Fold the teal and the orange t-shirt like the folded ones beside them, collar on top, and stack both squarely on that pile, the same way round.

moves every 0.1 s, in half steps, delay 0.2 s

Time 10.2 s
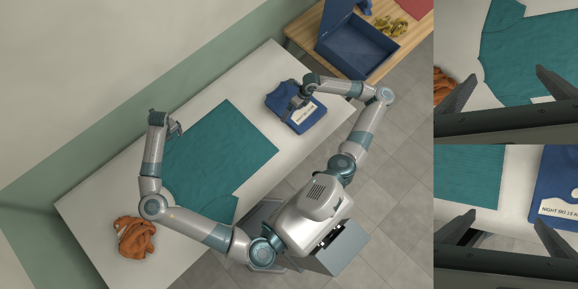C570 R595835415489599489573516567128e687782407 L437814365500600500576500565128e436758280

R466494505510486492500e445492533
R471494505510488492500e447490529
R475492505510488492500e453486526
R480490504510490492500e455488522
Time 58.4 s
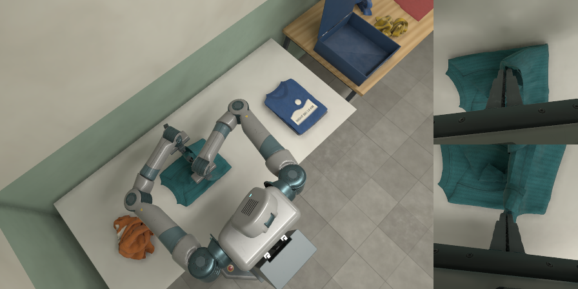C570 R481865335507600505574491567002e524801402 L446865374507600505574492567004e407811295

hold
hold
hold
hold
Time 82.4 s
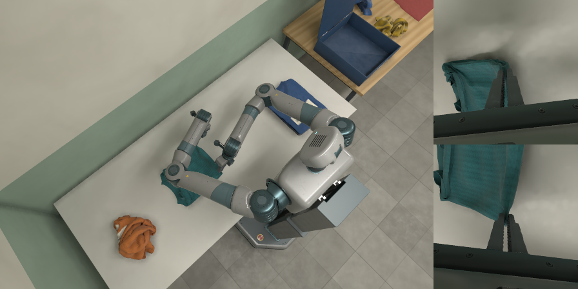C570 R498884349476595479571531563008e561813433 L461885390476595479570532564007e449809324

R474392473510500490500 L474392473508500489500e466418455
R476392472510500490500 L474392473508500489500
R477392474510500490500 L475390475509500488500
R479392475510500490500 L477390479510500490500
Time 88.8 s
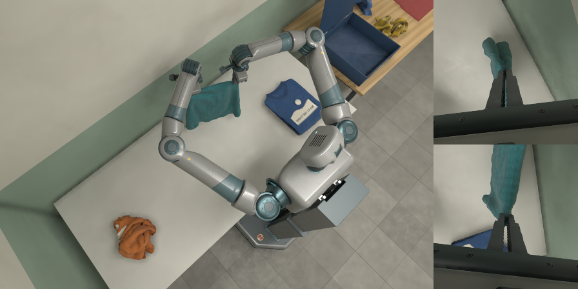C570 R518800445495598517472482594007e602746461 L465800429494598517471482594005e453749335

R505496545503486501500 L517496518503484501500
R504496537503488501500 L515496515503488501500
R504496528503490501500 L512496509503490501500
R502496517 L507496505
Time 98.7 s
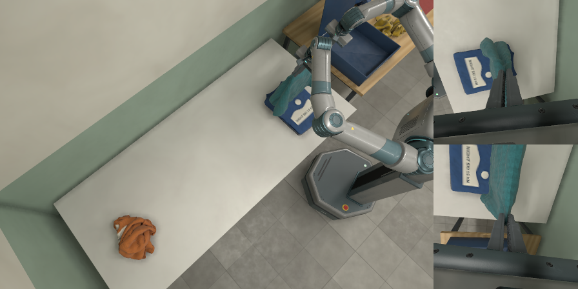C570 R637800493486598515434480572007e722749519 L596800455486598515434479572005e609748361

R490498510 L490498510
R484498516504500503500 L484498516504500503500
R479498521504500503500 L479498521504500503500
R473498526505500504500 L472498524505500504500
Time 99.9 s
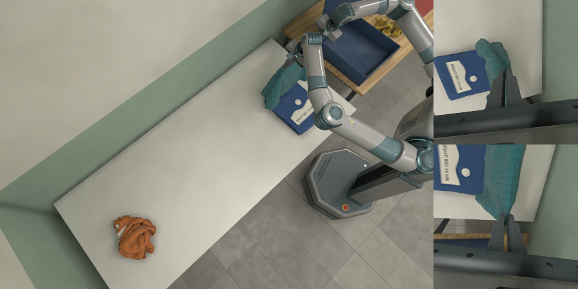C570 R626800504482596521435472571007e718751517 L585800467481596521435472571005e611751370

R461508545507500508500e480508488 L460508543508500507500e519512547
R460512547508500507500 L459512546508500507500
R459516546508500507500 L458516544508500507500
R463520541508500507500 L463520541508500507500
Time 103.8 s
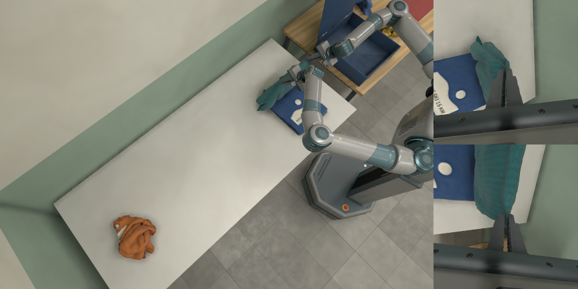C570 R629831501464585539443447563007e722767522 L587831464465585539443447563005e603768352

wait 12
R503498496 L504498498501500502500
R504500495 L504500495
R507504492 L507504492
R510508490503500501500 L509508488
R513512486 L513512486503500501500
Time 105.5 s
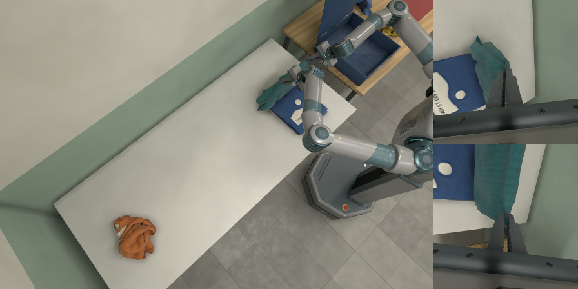C570 R629831501464585539443447563007e722767522 L587831464464585539443447563005e603768352

R515516482 L515516482
R518520479504500503500 L518520479504500503500
R520524475 L521524477
R526530472504500503500e495514498 L526528472502500504500
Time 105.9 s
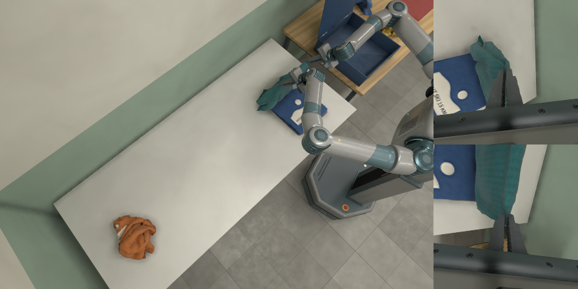C570 R630834499464584540444446563007e722768522 L589834462464584540444446562005e602769350

R528534468504500503500 L528532468504500503500
R531536465505500504500 L531538465505500504500
R532540462 L532540462505500504500
R533542461505500504500 L533544461505500504500
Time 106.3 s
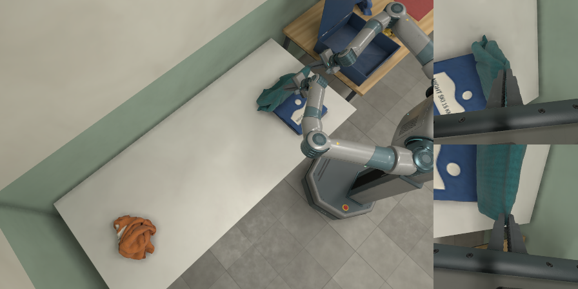C570 R634839494463583542445444561007e722770522 L593839457463583542444444562005e601772347

R533544461 L535544460505500504500e497562470
R534544463505500504500 L536544462505500504500e500578470
R536546462505500504500 L536544462505500504500e502590467
R535544460505500504500 L534544463505500504500e506594465
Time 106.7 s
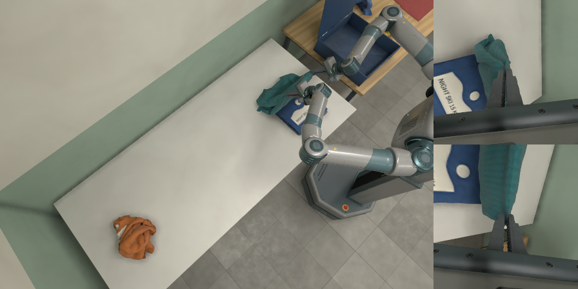C570 R639846489461581544446441560007e721775522 L598846451461581544446441560005e600779342

R535544460505500504500 L534544463505500504500e509594463
R533544461 L533546461505500504500e513590465
R536546462504500503500 L533546461505500504500e517590465
R536546462504500503500 L536546462e520590466
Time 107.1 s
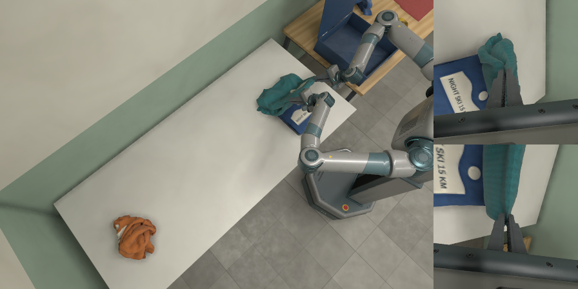C570 R645853482459579546447438558007e718781521 L603853445459579546447439559005e601793336

R536548462504500503500 L533546461505500504500e525592463
R534546463504500503500 L534548463e528590464
R534548463504500503500 L534548463505500504500e532588462
R533546461504500503500 L533548461e536588462
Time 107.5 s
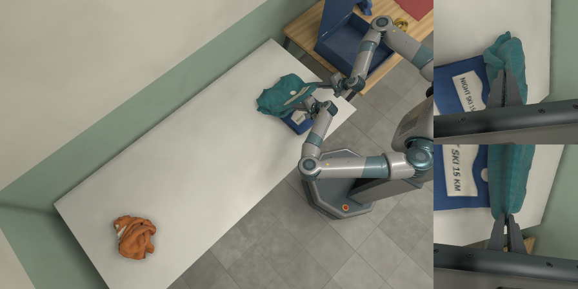C570 R650860477458577547448437557007e716788518 L608860440458578547448437558005e604808330

R535548460504500503500 L535548460505500504500e540586460
R533546461504500503500 L535548460e545586457
R534548463504500503500 L536548462505500504500e547582458
R534548463504500503500 L534548463e552580458
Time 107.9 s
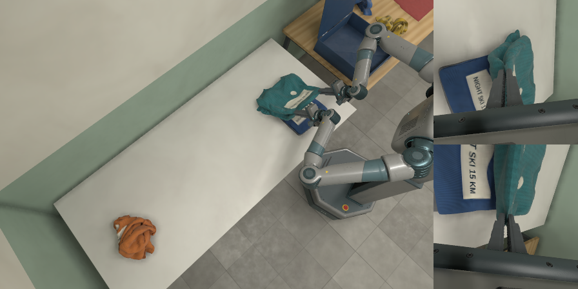C570 R656869470456576549449435556007e713796515 L614869433457576549450435556005e609822324

R536548462504500503500 L534548463505500504500e555578456
R536548462502500504500 L534548463e557576455
R534548463502500504500 L534546463505498504500e561572453
R533546465503500505500 L533546464e563568454
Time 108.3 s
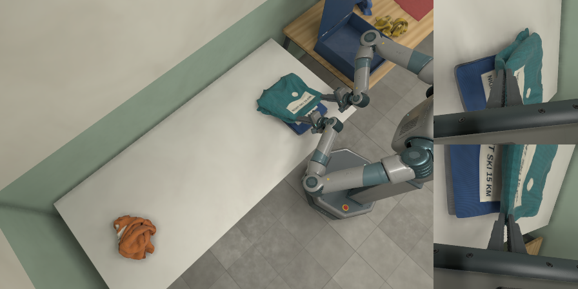C570 R661877465455574550450433555007e710805511 L620878427455574550451433555005e617835316

R532544466504500503500 L530544467503500505500e563564454
R528540468504500503500 L527540471e564560458
R526536472 L526534472502500504500e560552460
R521530477 L523528476e550538466
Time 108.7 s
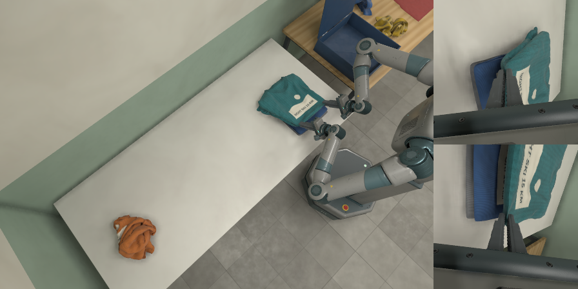C570 R666885459454572552452431554007e708814506 L625885422454572552452431554005e627846309

R520526482501500502500 L521526479504500503500e535524472
R516520484501500502500 L516522484e522514478
R513516486 L513518486
R510512490 L510510490
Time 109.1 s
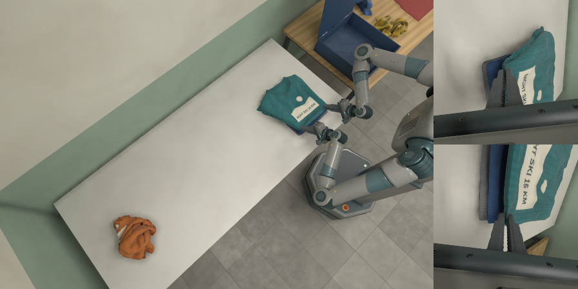C570 R669890456453571552452430553007e708820502 L628890418453571552453430553005e636853303

R508508493 L508506493
hold
L504500498
hold
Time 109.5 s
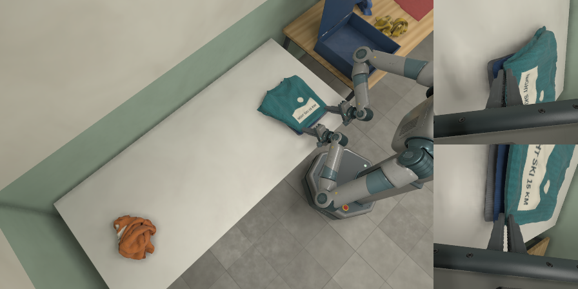C570 R670892454453571553453429553007e707823500 L629892417453570553453429553005e638855300

hold
hold
hold
L503500501
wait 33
R505498497 L505498497
R508498493501500502511 L506498494500500500513
R508498493 L506496494
R504496495500500500510 L504494495500500500515
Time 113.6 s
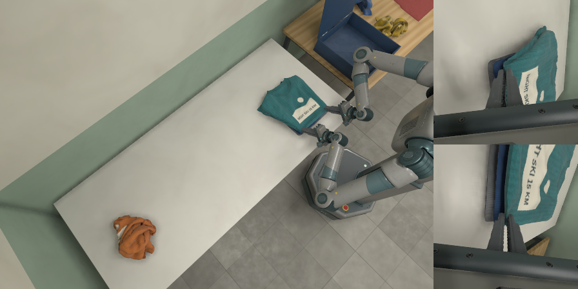C570 R671892454453571553453429553007e707823500 L629893417453570553453429553005e638855300

R504494498 L504492498
R502492499
hold
L502496499
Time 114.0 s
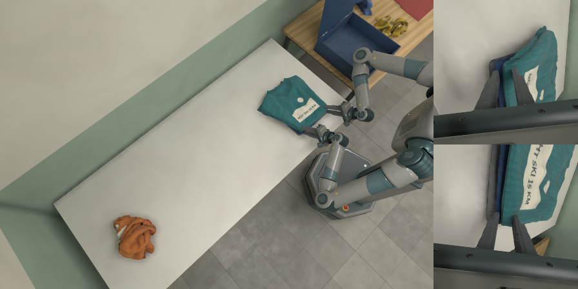C570 R671892453453571553453429553028e707824499 L630892416453571553453429553028e639855299

R504498500 L504496498
L504496498500500500503
hold
R502498499 L503498501
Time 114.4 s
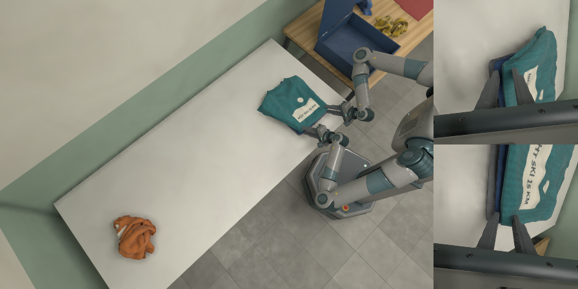C570 R671892453453571553453429553028e707824499 L630892416453571553453429553028e638855299

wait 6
R504500503
hold
hold
hold
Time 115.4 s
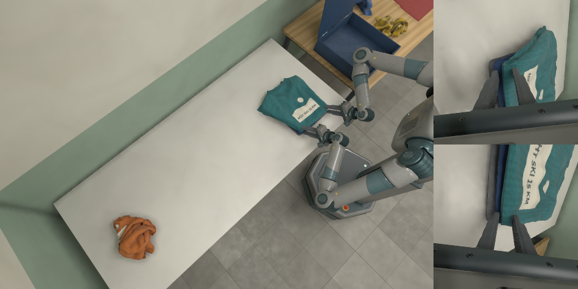C570 R671892453453571553453429553028e707824499 L630892416453571553453429553031e639855300

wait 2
R504498498 L504498498
R505498497 L504498495
R510498492e489494492 L509498491
R514498488e478490485 L513498486
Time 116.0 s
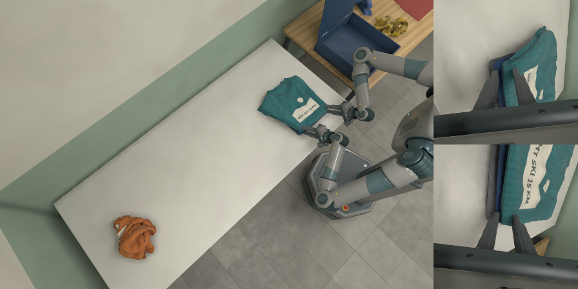C570 R672892453453571553453429553028e707824499 L630892416453571553453429553031e639855300

R516496480e457474476 L517496481
R519494476e440460467 L521494479
R521492477e431448458 L521492477
R521488479500500500504e437450460 L521488477500500500503
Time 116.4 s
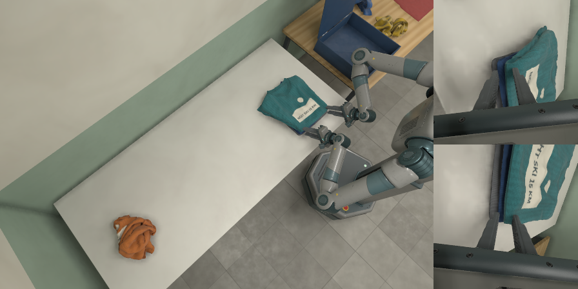C570 R674892451453571553453429553028e704823497 L632891414453571553453429553031e639855298

R517484486497502499500e459460475 L518484483497502499500
R513480491495506498509 L512480489493504499510
R508470498486510496500 L505470497486508499500
R501460502479516495508 L498460501478514498518
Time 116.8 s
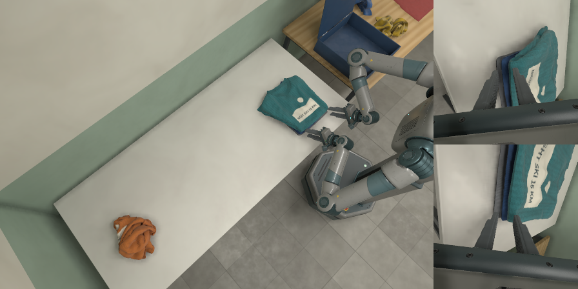C570 R676890448453571552453430553041e695815491 L635890410453571553453430553031e640855295

R497446506473518497500 L493444504473518497500e435456556
R494436510470520496508e523424558 L489434506470520496509e427446566
R493428513470520496500e514390554 L488426507470520496500e426442573
R491426512470520496507e515382551 L486426508470520496507e430440573
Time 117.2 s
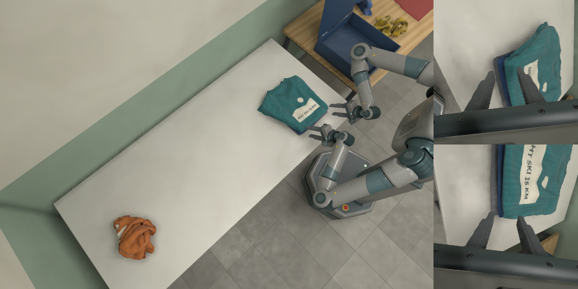C570 R676884448458577549456436563049e696810496 L635885410457576549456436563049e634851300

R492428514472526495500e525398550 L484428509470524496500
R490432515474530494507 L481430511472530495506
R485434518475536496500 L478432514474536494500
R482434521477538495506 L476434518476538493506
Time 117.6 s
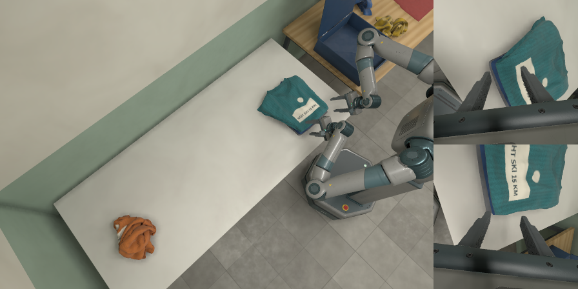C570 R674872450467586539464450579071e699794504 L632872411466586539464450579071e623841311

R477436524477540495500 L471434523476540493500
R474436528477542495506 L467436527477542495507
R469436531477542495500 L461434533477542495500
R464436534477542495506 L459436537478542494506
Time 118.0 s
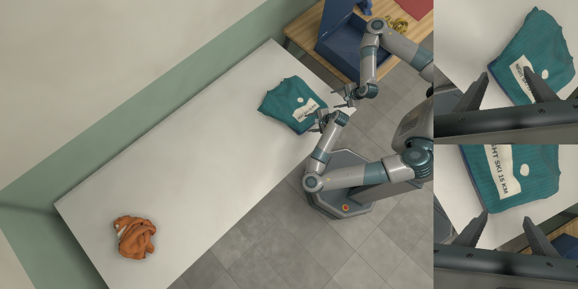C570 R671861454477592533481463591083e705784511 L627861415477592532481463591084e614830318

R461436537477542495500 L454434541478542494500e465416561
R458436539477542495507 L452436545478542494506e464400563
R453436544477542495500 L446434548477542495500e468398566
R451436548477540495506 L444434552477540495506e475398575
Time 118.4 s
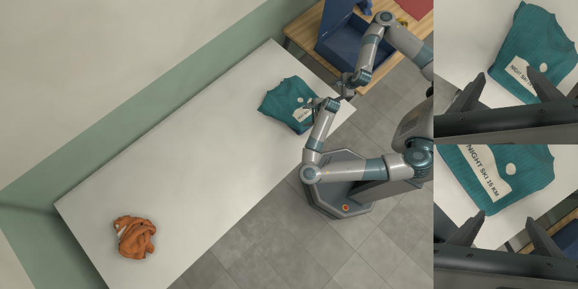C570 R665851459488596524502476597096e712778516 L620851421487596524503476597096e607817327

R447436550477540496500 L439436554477540495500e483398580
R447438550477540496504 L438438557479540495505e488392582
R450444546480538497500 L440442553481536495500e496406580
R453450542482532496503 L445448549485532497500e502414574
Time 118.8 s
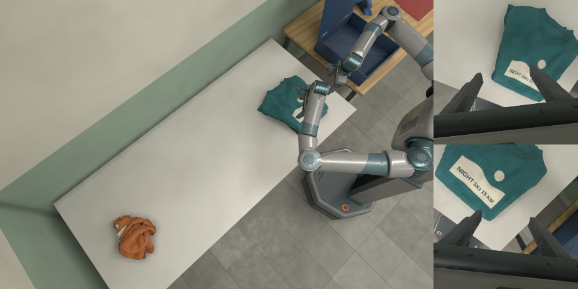C570 R656841467495599513524488596106e717773520 L610842429495599513525489596107e603801338

R460458536485526497500 L454456541487526498500e507434567
R468466529487522498500 L463464532490522499503
R478476522493516499500 L474474523493516499500
R485482515496510500500 L483482514494510501500
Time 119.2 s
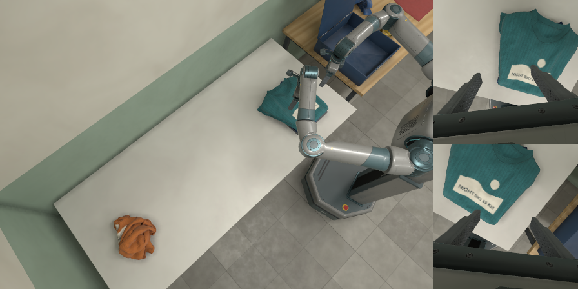C570 R649834474500600503541497591109e718770520 L601834437499600504542497591110e602786350

L492490507
R498494501 L496494502498502501500
hold
hold
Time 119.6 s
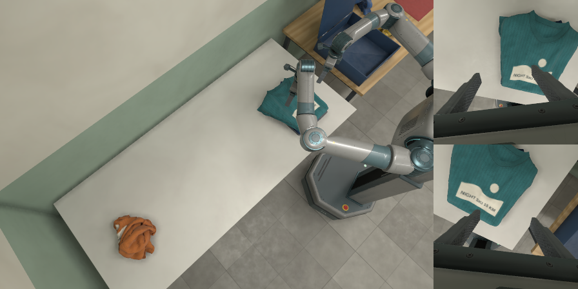C570 R646831476500600500546500589109e718770520 L598831440500600500547500588110e603782356

hold
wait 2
B502502498
B508508493
B518517485
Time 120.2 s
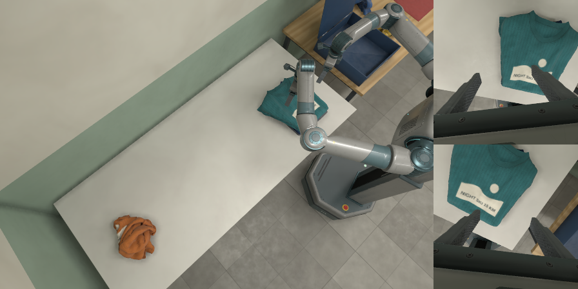C570 R646831477500600500546500589109e718770520 L598831440500600500547500588110e603781356

B527526477
B535533471
B540538467
B544542464
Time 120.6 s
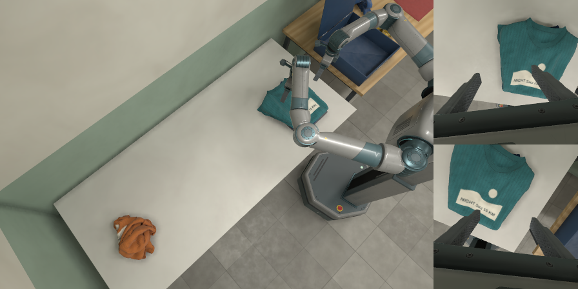C570 R642831480499600500550500586109e715770520 L593830445499600500551500586110e594782361

B545543462
B544541462
B541538465
B537535469
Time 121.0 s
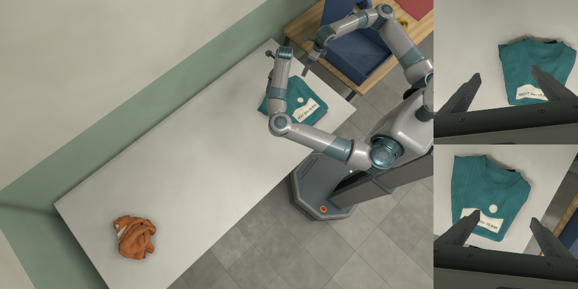C570 R626831488500600501560499580109e706770519 L573831460500600501561500579110e568782375

B531529475
B522521481
B513512489
hold
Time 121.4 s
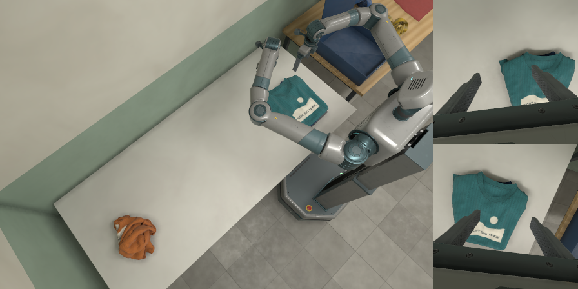C570 R616831496500600500567499574109e699770520 L560831472500600500568500573110e547781389

hold
hold
hold
hold
